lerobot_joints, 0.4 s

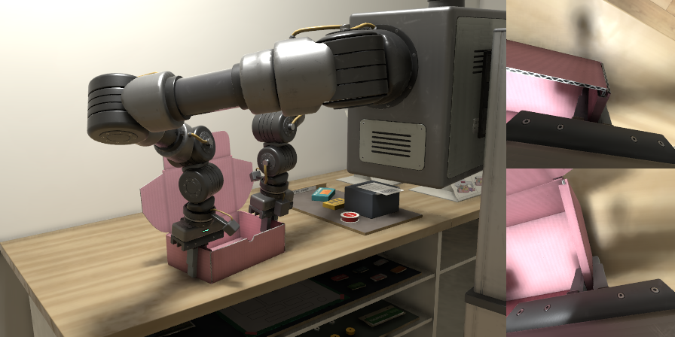R joints 86 -7 -117 89 -65 -14 7, 474 18 28, 18 0 -98, 0 -100 0, 9. L joints 81 36 -113 109 -62 -25 -20, 475 248 16, 17 0 -99, 0 100 0, 9. Torso joints 791. Base. Camera -383 914 492, 69 -69 -23, -71 -70 -3
{"right_j1.pos": 85.8, "right_j2.pos": -6.8, "right_j3.pos": -116.9, "right_j4.pos": 89.3, "right_j5.pos": -64.8, "right_j6.pos": -14.1, "right_j7.pos": 6.5, "right_grip.pos": 8, "left_j1.pos": 81.4, "left_j2.pos": 35.8, "left_j3.pos": -112.7, "left_j4.pos": 109.3, "left_j5.pos": -62.4, "left_j6.pos": -24.5, "left_j7.pos": -19.7, "left_grip.pos": 8, "t1.pos": 791.4, "forward.pos": 0.0, "left.pos": 0.0, "turn_left.pos": 0.0}

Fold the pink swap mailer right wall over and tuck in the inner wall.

{"right_j1.pos": 84.4, "right_j2.pos": -7.2, "right_j3.pos": -117.6, "right_j4.pos": 87.2, "right_j5.pos": -63.8, "right_j6.pos": -14.4, "right_j7.pos": 5.1, "right_grip.pos": 0, "left_j1.pos": 81.0, "left_j2.pos": 35.7, "left_j3.pos": -112.8, "left_j4.pos": 108.7, "left_j5.pos": -62.0, "left_j6.pos": -24.9, "left_j7.pos": -20.2, "left_grip.pos": 0, "t1.pos": 791.0, "forward.pos": 0.0, "left.pos": 0.0, "turn_left.pos": 0.0}
